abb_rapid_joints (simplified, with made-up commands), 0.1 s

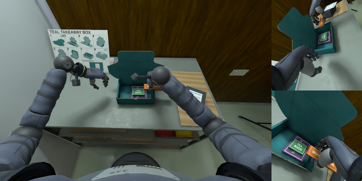R joints 35 20 -44 112 13 -96 48, 527 -82 925, -1 0 -100, 100 -1 -1, 35, tips 15 21 124, 21 70 125, 4 71 126, -12 71 122, -27 67 109. L joints 29 34 -19 102 65 -86 -33, 520 200 933, 0 0 -100, -47 88 0, 30, tips 15 -24 124, 21 -69 126, 4 -69 125, -12 -69 121, -27 -71 109. Torso joints 735. Base. Head 0 54. Camera 123 0 1436, 59 0 -81, 0 -100 0
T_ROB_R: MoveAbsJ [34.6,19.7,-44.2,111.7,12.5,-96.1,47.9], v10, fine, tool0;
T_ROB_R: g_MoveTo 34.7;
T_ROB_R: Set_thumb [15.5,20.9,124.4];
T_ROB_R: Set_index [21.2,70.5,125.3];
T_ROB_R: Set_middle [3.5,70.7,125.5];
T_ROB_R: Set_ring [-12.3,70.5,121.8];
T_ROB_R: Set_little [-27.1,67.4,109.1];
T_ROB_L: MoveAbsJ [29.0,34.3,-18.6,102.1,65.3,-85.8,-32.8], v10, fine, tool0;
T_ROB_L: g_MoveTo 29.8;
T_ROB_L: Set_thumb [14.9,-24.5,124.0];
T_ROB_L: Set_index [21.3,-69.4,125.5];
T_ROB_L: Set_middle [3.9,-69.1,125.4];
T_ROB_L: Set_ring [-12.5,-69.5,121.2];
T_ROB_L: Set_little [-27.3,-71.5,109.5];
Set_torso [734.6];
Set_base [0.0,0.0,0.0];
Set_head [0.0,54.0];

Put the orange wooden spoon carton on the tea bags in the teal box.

T_ROB_R: MoveAbsJ [37.1,12.6,-47.7,105.7,8.7,-96.4,49.5], v300, fine, tool0;
T_ROB_R: g_MoveTo 20.0;
T_ROB_R: Set_thumb [15.8,36.1,121.3];
T_ROB_R: Set_index [20.9,62.8,123.4];
T_ROB_R: Set_middle [3.7,66.2,124.4];
T_ROB_R: Set_ring [-12.2,68.1,121.2];
T_ROB_R: Set_little [-27.1,68.0,109.1];
T_ROB_L: MoveAbsJ [28.9,34.3,-18.6,102.1,65.4,-85.7,-32.8], v10, fine, tool0;
T_ROB_L: g_MoveTo 30.4;
T_ROB_L: Set_thumb [14.9,-24.3,124.0];
T_ROB_L: Set_index [21.2,-70.1,125.5];
T_ROB_L: Set_ring [-12.5,-69.4,121.2];
T_ROB_L: Set_little [-27.4,-70.8,109.4];
